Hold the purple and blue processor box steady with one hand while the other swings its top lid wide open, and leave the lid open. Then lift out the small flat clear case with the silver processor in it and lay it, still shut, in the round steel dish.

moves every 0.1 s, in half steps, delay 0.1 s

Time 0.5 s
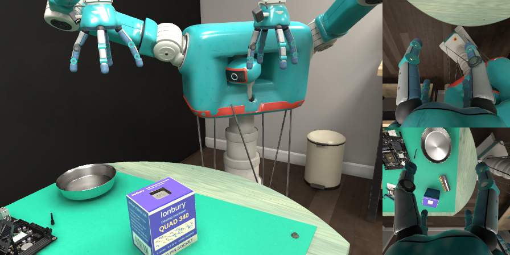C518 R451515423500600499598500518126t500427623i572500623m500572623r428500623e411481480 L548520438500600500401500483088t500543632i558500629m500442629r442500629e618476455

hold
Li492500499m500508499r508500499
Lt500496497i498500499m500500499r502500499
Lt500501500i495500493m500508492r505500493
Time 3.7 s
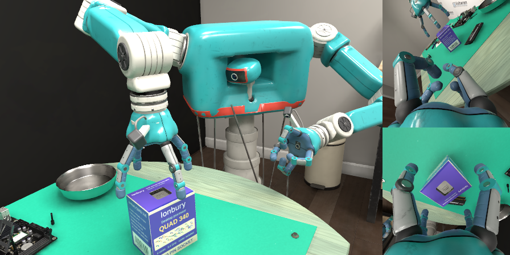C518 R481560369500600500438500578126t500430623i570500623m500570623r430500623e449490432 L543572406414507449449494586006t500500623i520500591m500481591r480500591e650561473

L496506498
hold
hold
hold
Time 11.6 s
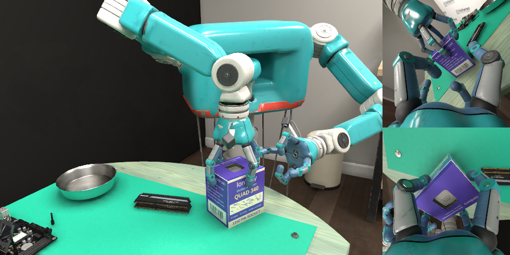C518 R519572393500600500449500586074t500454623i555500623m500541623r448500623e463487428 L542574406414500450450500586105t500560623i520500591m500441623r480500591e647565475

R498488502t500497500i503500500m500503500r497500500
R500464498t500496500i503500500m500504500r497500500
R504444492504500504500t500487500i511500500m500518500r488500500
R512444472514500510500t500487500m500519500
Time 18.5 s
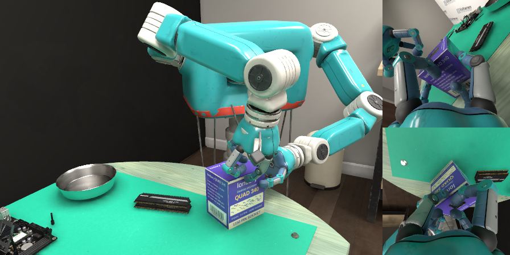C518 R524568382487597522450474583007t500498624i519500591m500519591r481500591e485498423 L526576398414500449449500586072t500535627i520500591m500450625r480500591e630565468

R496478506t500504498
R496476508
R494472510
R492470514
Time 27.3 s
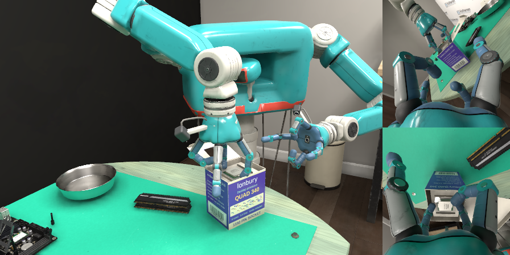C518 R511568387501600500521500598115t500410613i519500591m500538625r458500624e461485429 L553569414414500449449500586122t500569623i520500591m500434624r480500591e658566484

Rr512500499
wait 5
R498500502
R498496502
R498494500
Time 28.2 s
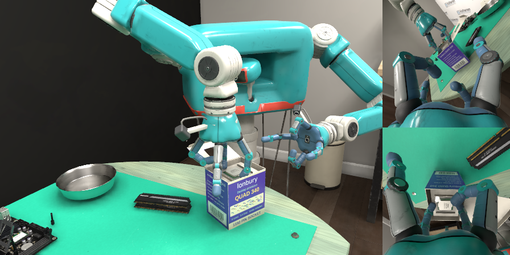C518 R511568387501600500521500598115t500410613i519500591m500538626r458500625e460485429 L553569414414500449449500586122t500569623i520500591m500434624r480500591e658566484

R500490500
R500482500
R500472502
R500462502
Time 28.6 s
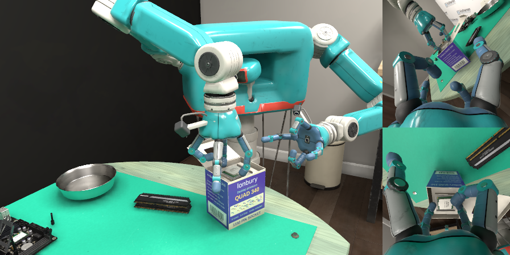C518 R511565386500600500521500598112t500410613i519500591m500535626r459500625e461484430 L553569414414500449449500586122t500569623i520500591m500434624r480500591e658566484

R500462502
R500470500
R500482502
R500492502
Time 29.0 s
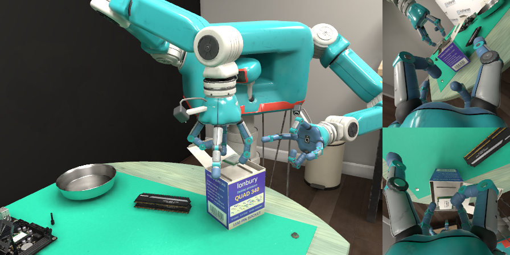C518 R511559386500600500521500598112t500410613i519500591m500535626r459500625e460481431 L553569414414500449449500586122t500569623i520500591m500434624r480500591e658566484

hold
hold
R488484506500502500500
R474468512500504500500
R448460525500506500500
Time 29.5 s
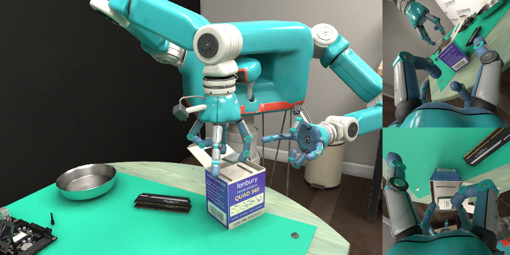C518 R511557387500600500522500598112t500410613i519500591m500535626r459500625e459480432 L553569414414500449449500586122t500569623i520500591m500434624r480500591e658566484

R426462537500508500500
R409472543500510500500
R399488547500512500500
R395496549500512500500e415498565
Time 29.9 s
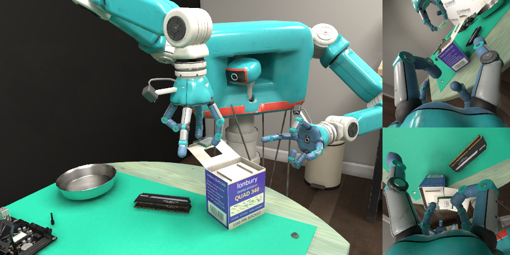C518 R496550393500600500527500596112t500410613i519500591m500535626r459500625e445476440 L553569414414500449449500586122t500569623i520500591m500434624r480500591e658566484

R393498551500510500500e419504571
R395496551502510500500
R397496549502510500500
R397498547500512500500
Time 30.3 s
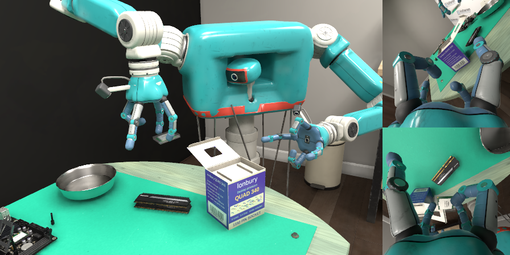C518 R472550404500600500535500594112t500410613i519500591m500535626r459500625e426477456 L553569414414500449449500586122t500569623i520500591m500434624r480500591e658566484

R397498549500512502500
R395498549500510502500
R399500547500510500500
R407516543502510500500
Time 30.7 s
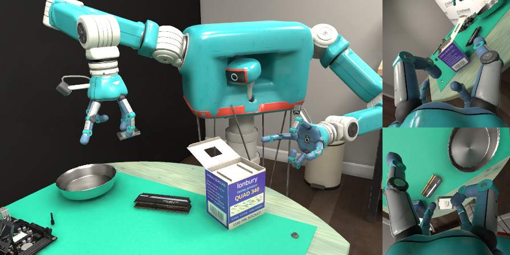C518 R449550414500600499543500590112t500410613i519500591m500535626r459500625e411485475 L553569414414500449449500586122t500569623i520500591m500434624r480500591e658566484

R416536539502510500500
R432562533500510502500
R444584527500512502500
R456586521500510500500
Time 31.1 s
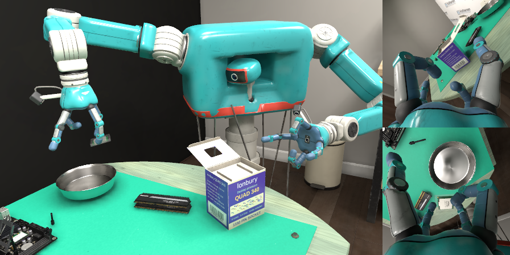C518 R431559422500600500550500586112t500410613i519500591m500535626r459500625e405492489 L553569414414500449449500586122t500569623i520500591m500434624r480500591e658566484

R462578518500508500500
R474552514500506500500
R484530508
R494512502498502500500
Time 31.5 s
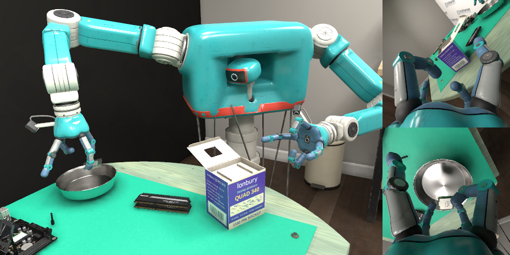C518 R422575425500600501556499583112t500410613i519500591m500535626r459500625e405493489 L553569414414500449449500586122t500569623i520500591m500434624r480500591e658566484

hold
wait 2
R500496502
R500498502
R500508498
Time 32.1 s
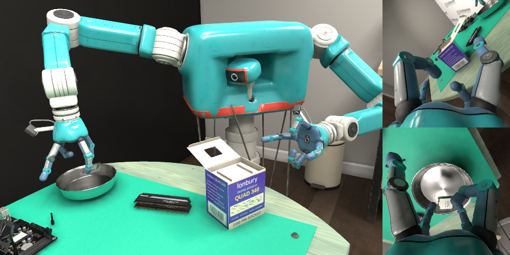C518 R422577426500600500556500583112t500410613i519500591m500535626r459500625e405493490 L553569414414500449449500586122t500569623i520500591m500434624r480500591e658566484

R500522494
R500532492
R500536492
R500528494
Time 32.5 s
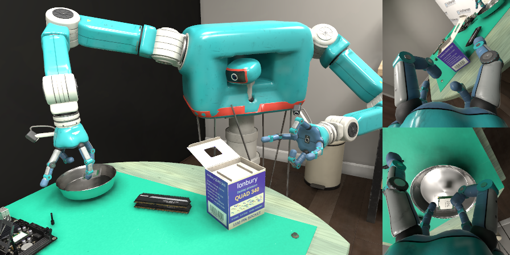C518 R422582424500600500556500583112t500410613i519500591m500535626r459500625e406492485 L553569414414500449449500586122t500569623i520500591m500434624r480500591e658566484

R500518498
R500510500
R498506502
hold
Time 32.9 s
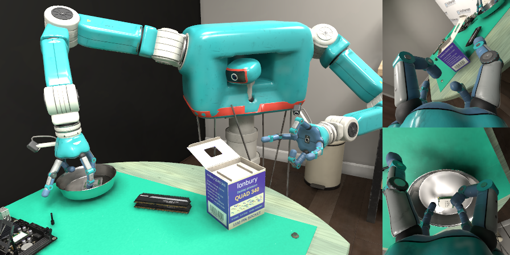C518 R422587423500600500556500583112t500410613i519500591m500535626r459500625e407492481 L553569414414500449449500586122t500569623i520500591m500434624r480500591e658566484

hold
Rt500510506m500520500r485500500
Rr480500499
R500500502m500520500r480500498
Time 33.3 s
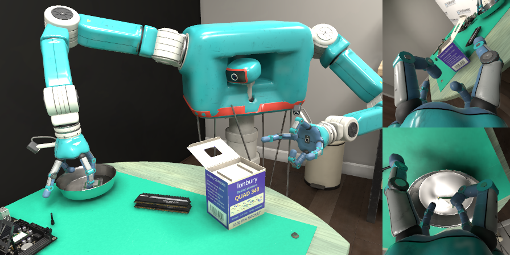C518 R422588423501600500557500582114t500415616i519500591m500542627r454500626e407492481 L553569414414500449449500586122t500569623i520500591m500434624r480500591e658566484

Rt500502502m500520497r483500497
Rr491500498
Rm500508497r496500499
Rt500501500
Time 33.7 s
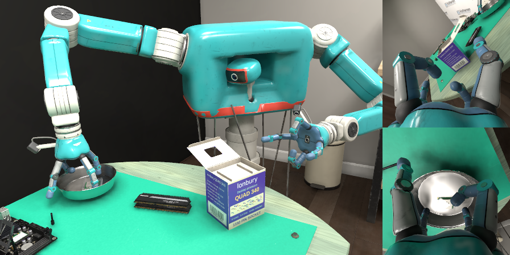C518 R422588423500600500556500583126t500419619i519500591m500564624r435500623e407492481 L553569414414500449449500586122t500569623i520500591m500434624r480500591e658566484

Rt500501500m500500499
R500498500t500501500
Rt500501500
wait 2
R500486502
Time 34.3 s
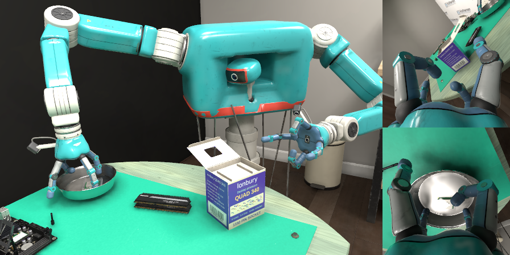C518 R422588423500600500556500583126t500421620i519500591m500565623r435500623e407492481 L553569414414500449449500586122t500569623i520500591m500434624r480500591e658566484

R502470500
R506448500
R514428496500502500500
R534414490500506500500
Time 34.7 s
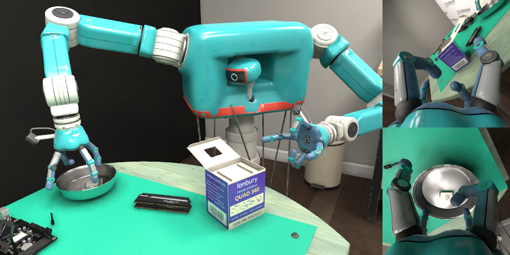C518 R423580423500600500557500582126t500421620i519500591m500565623r435500623e406492484 L553569414414500449449500586122t500569623i520500591m500434624r480500591e658566484

R554404481500510500500
R568406475502510500500
R578412473502512500500
R592434469500512500500
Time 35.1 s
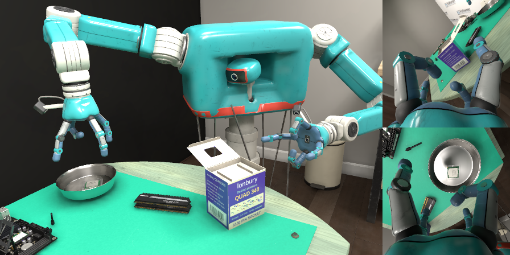C518 R435560419500600500562500578126t500421620i519500591m500565623r435500623e406491485 L553569414414500449449500586122t500569623i520500591m500434624r480500591e658566484

R602460465500512500500
R612480461500512500500
R617492458500514500500
R620498460500514500500
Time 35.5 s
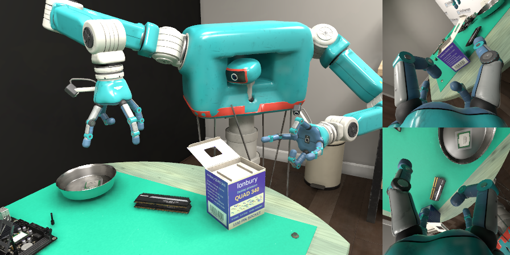C518 R458553411500600500569501572126t500421620i519500591m500565623r435500623e413485470 L553569414414500449449500586122t500569623i520500591m500434624r480500591e658566484

R620498460500512498500
R621498458500512498500
R623498456500514500500
R619498458500514500500
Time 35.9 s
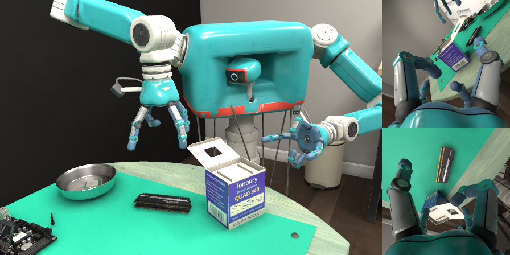C518 R485553402500600500576500565126t500421620i519500591m500565623r435500623e429481450 L553569414414500448448500586122t500569623i520500591m500434624r480500591e658566484

R618498460498512500500
R614506463498512500500
R600516467500512498500
R572522475500508498500
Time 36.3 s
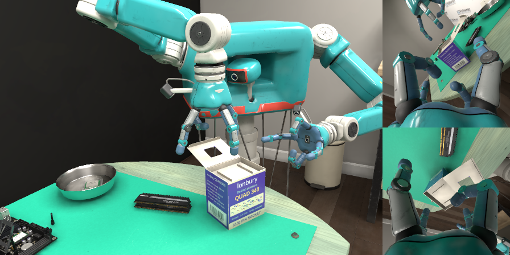C518 R510554394499600500582500557126t500421620i519500591m500565623r435500623e450482435 L553569414414500448448500586122t500569623i520500591m500434624r480500591e658566484

R540522487498506500500
R518514496
hold
hold
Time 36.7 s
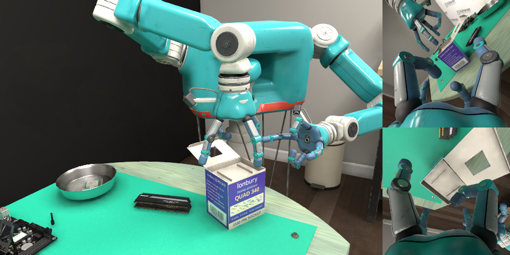C518 R519558391500600500584500554126t500421620i519500591m500565623r435500623e460485430 L553569414414500449449500586122t500569623i520500591m500434624r480500591e658566484

hold
R498508502500502500500t500499500
R498522502500504500500
R496538502500506500500t500499500
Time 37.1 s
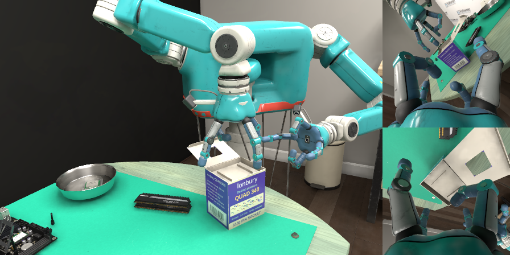C518 R518560391500600500585500553126t500420620i519500591m500565623r435500623e460485429 L553569414414500449449500586122t500569623i520500591m500434624r480500591e658566484

R498546502
R498540502500502500500
R500526502
R500510502
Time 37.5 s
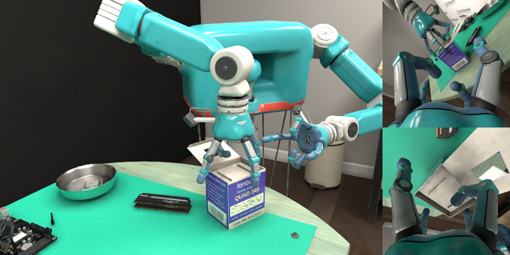C518 R518569391500600500586500551126t500419620i519500591m500565623r435500623e461490428 L553569414414500449449500586122t500569623i520500591m500434624r480500591e658566484

hold
hold
Rt500508503m500489502
R500498502t500522508m500487502
Rt500522508m500487502
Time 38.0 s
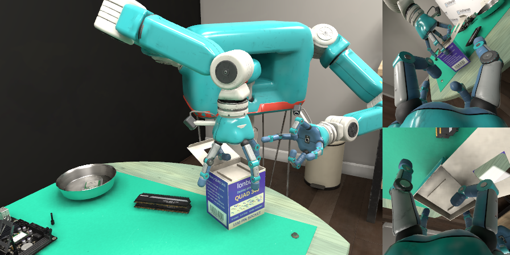C518 R518570391500600500586500551122t500424622i519500591m500560624r435500623e461490428 L553569414414500449449500586122t500569623i520500591m500434624r480500591e658566484

Rt500522505m500487501
Rt500516502m500487501
Rt500513500m500487501
Rt500517500
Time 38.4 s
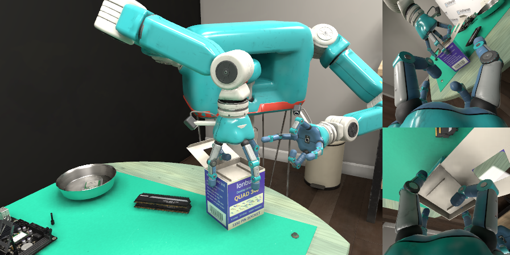C518 R518570391500600500586500551095t500446628i519500591m500555625r435500623e461491428 L553569414414500449449500586122t500569623i520500591m500434624r480500591e658566484

Rt500522499m500486500
Rt500524498
Rt500524498
Rt500524497m500482501
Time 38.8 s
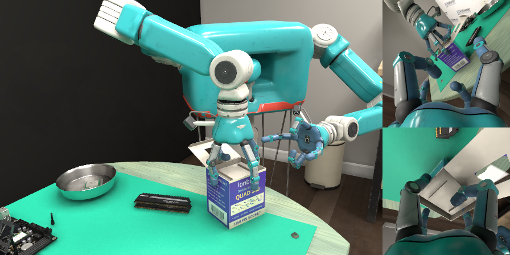C518 R518570391500600500586500551092t500454628i519500591m500560624r435500623e461491428 L553569414414500449449500586122t500569623i520500591m500434624r480500591e658566484

Rt500524496
R500494502
R500490502
R500482500
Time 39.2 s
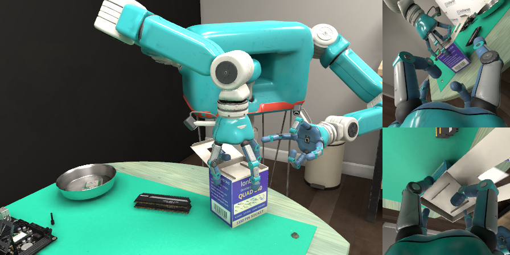C518 R518570391500600500586500551092t500460627i519500591m500565623r435500623e461491428 L553569414414500449449500586122t500569623i520500591m500434624r480500591e658566484

R496466500
R488452496
R468448486500498500500e480476514
R446454473500494500500e470482516
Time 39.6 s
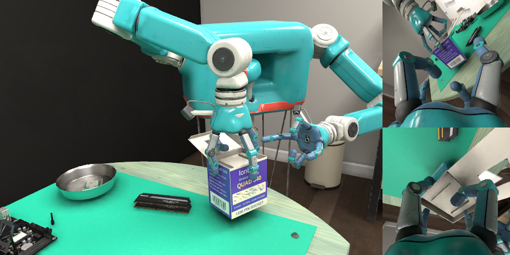C518 R516563390500600500586500551092t500460627i519500591m500566623r435500623e460488429 L553569414414500449449500586122t500569623i520500591m500434624r480500591e658566484

R426470463500492500500e462498514
R413482455500492500500e460508513
R407494453500492500500e462516510
R409502453500492500500e472518506
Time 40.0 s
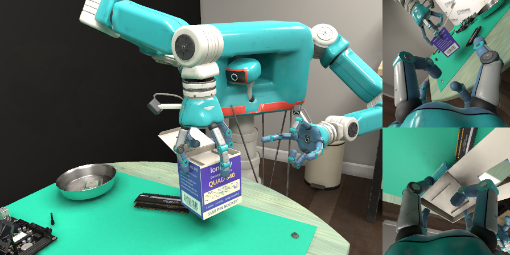C518 R499558381500600500583500556092t500461627i519500591m500566623r435500623e452487432 L553569414414500449449500586122t500569623i520500591m500434624r480500591e658566484

R413512457500492500500e478520504
R423520461498492500500
R446532473498494500500
R470538486
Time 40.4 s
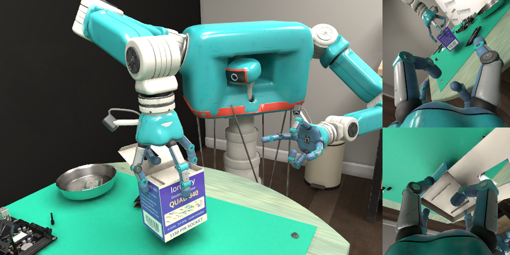C518 R482562371500600500580500561092t500461627i519500591m500566623r435500623e447491433 L553569414414500449449500586122t500569623i520500591m500434624r480500591e658566484

R488536496
R498528500
R500514502
R500506502
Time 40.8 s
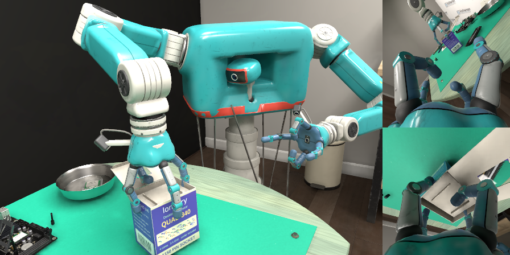C518 R479570370500600500579500561092t500461627i519500591m500566623r435500623e446496432 L553569414414500449449500586122t500569623i520500591m500434624r480500591e658566484

hold
hold
hold
Rt500485498m500503500
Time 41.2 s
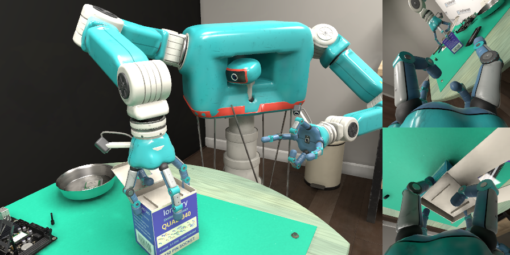C518 R480571370500600500579500561092t500461627i519500591m500566623r435500623e447497431 L553569414414500449449500586122t500569623i520500591m500434624r480500591e658566484

Rt500479498
R500498502t500479498
Rt500479495
Rt500486497m500499500
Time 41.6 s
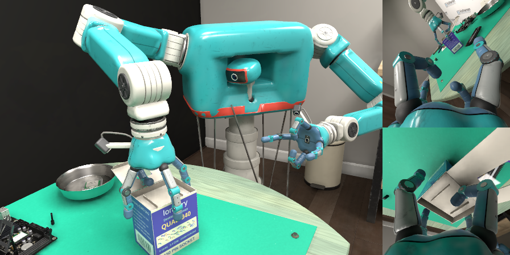C518 R479571370500600500579500561115t500440625i519500591m500569623r435500623e447497431 L553569414414500449449500586122t500569623i520500591m500434624r480500591e658566484

hold
Rt500495499
Rt500498500
Rm500499501
Rt500501500
